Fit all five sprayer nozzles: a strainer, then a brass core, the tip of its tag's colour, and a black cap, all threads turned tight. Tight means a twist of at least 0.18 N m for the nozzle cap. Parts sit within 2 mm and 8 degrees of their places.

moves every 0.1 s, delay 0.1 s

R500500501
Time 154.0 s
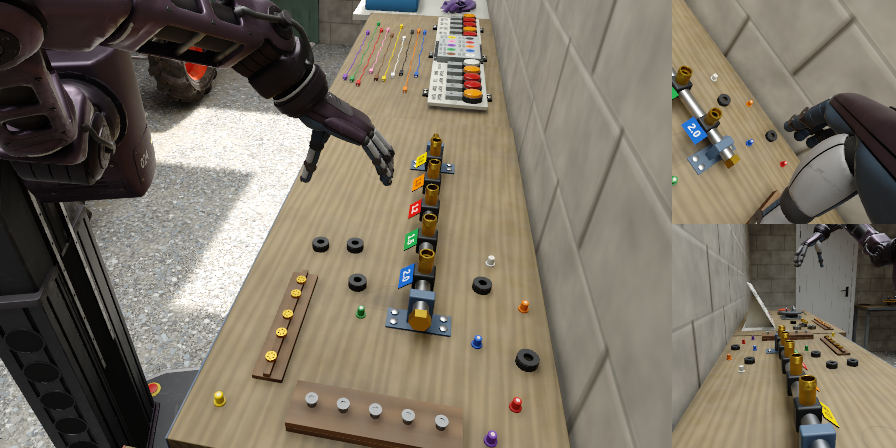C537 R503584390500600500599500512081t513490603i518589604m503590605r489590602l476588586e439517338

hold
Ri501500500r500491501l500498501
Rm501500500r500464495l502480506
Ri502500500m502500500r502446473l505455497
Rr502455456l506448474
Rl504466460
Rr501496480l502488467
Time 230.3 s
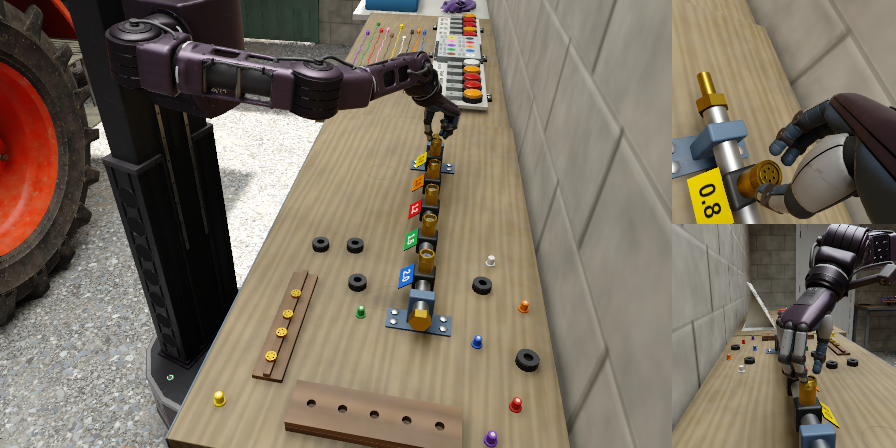C537 R560633516500600500589500545024t513521605i520558605m506558605r492534555l482533550e492583458

R483485477500506500500t500498500
R475490467500507500500
R469495458500508500500
R467498455500509500500
R466501454499508500500
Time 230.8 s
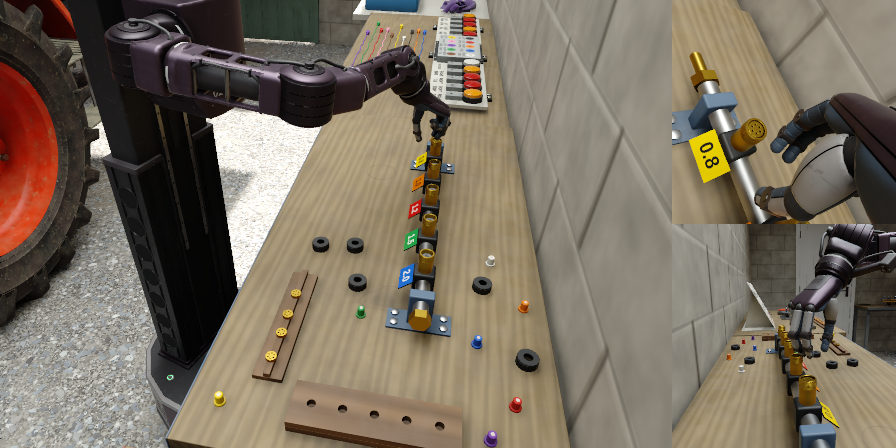C537 R551628503500600500593500536029t513519605i520560605m506561605r492534555l482533550e488580441

R465503453499508501500
R466504454500508501500
R466504454500508501500e469501459
R466505454500508501500e466500461
R465506453500509501500e462500462
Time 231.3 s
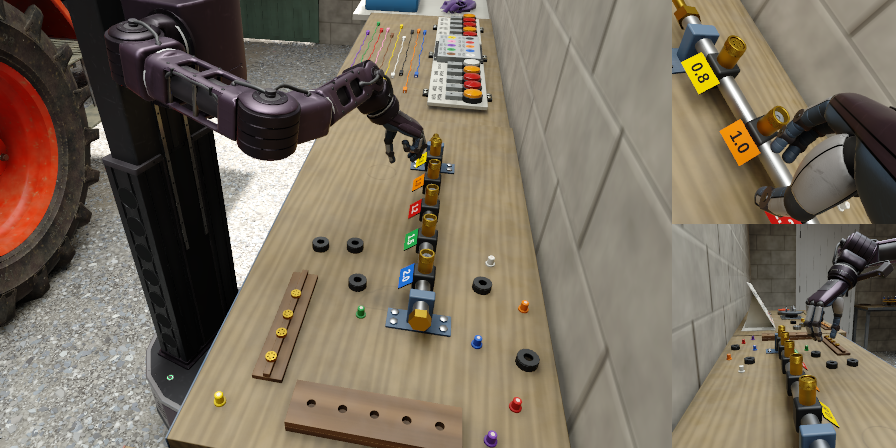C537 R534629480500600500598499522029t513519605i520560605m506561605r492534555l482533550e474581418

R465507454500509501500
R466507454499508500500
R466507455499508500500
R467507455499508501500
R467508455500508501500
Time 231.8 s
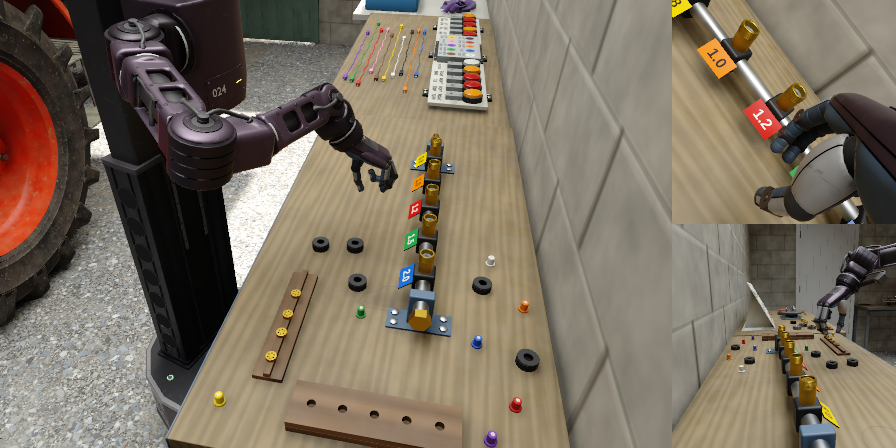C537 R517633457501600500600499508029t513519605i520560605m506561605r492534555l482533550e452582401

R467509456500508501500
R466510455500508500500
R466510455499508500500
R467511455499508500500
R468512456500509501500
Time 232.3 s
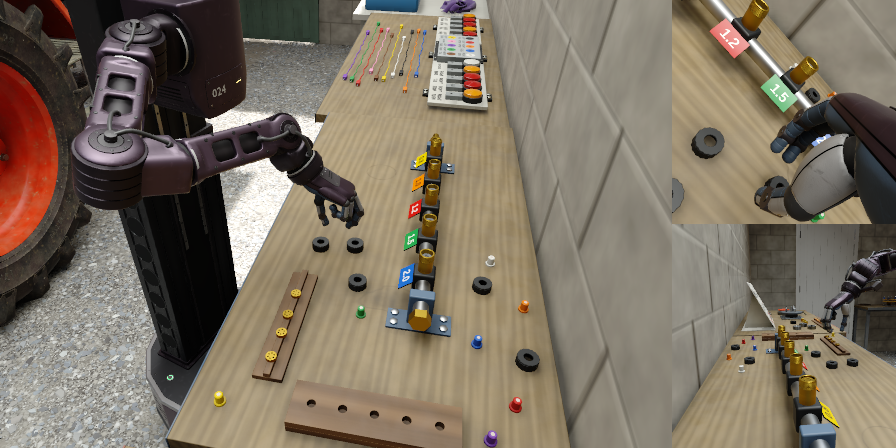C537 R500637434500600500600500494029t513519605i520560605m506561605r492534555l482533550e425583392

R469513458500509501500
R472513461500508500500
R478513470499507500500
R485511479499506500500
R492506490
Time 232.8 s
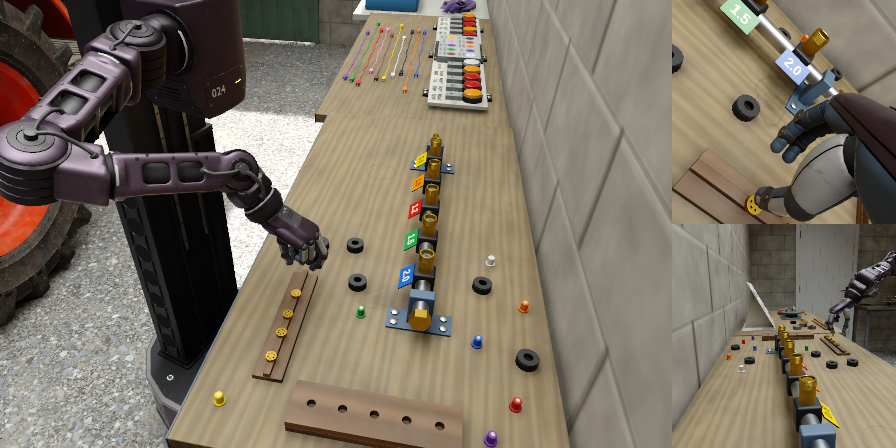C537 R485643414500600500598500480029t513519605i520560605m506561605r492534555l482533550e403581393

hold
hold
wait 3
R501500502
R502500502
hold
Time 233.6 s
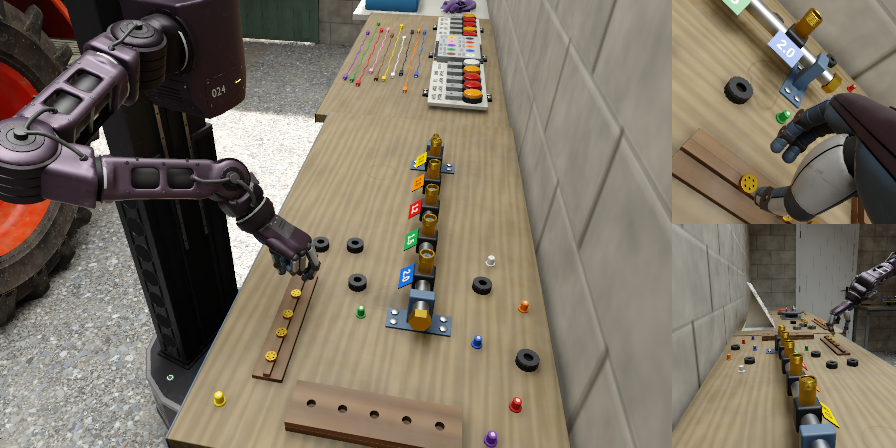C537 R483645412500600500597500477029t513519605i520560605m506561605r492534555l482533550e400581393

hold
hold
R500508500t500502500i500499500m500499500
R499517499t500507499i499498500m500497499r500500499l500500499
R499523499t500502500i500497500m500497500r500500501l501500500
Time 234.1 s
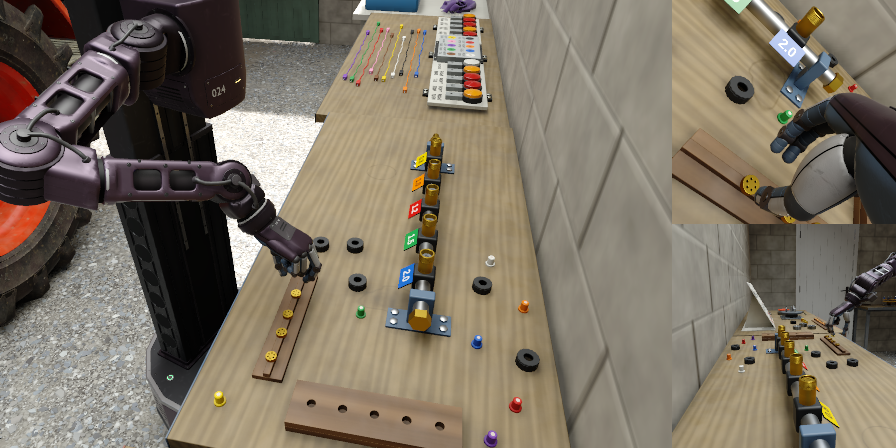C537 R483647411500600500597500477028t513519605i520560605m506560605r492534555l482533550e401581393

R500522500501500500500t500505499i500498500m500498499r500500499l500500499
R501517501t500499500i500501500m499500500r500500501l500500501e507504500
R500511501500500500500i500499500m500499500
R500506501
R500504501i500499500
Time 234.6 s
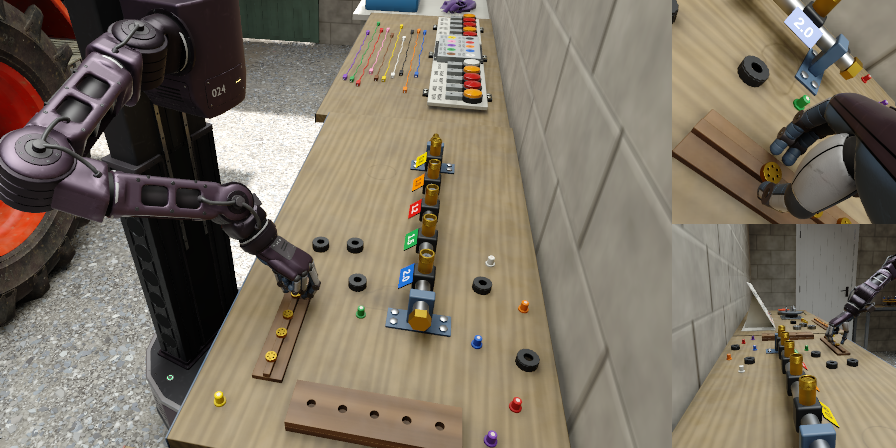C537 R483656411500600500597500477023t513522604i520558605m505558605r492534556l482533550e403584393

Rt500499500
hold
Rm500501500
Rt500504500i500496500m500495500
hold
Rt500504500i500496500
Rt500504500i500495500m500495500
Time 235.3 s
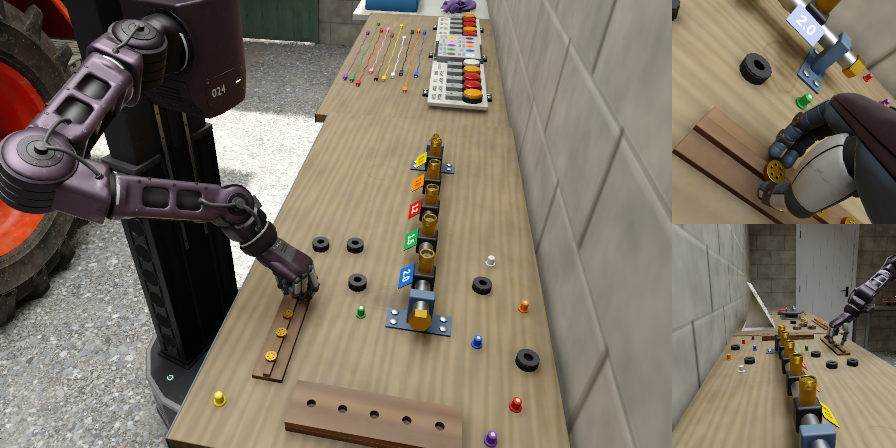C537 R483657411500600500597500477018t513524604i520555605m506554605r492534556l482533551e403584393

Rt500504500m500495500
Rt500499500i500495500m499500500
Rt500501500i500498500m500499500
Rt500506498i499498499m500497498r500500499l500500499
Rt501508498r500500497l500500498
